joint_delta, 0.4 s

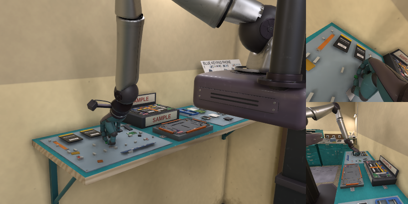R joints -42 67 -21 106 27 -18 23, 522 143 -4, 0 0 -100, 98 -22 0, 6, tips 17 32 107, 18 62 108, 6 44 75, -10 40 66, -21 39 60. Torso joints 822. Base. Camera -255 677 355, 70 -68 -21, -69 -72 3

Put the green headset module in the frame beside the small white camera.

R500501500499500501500494t500504500i500493501m500499499r500500500l500500500 B500500500
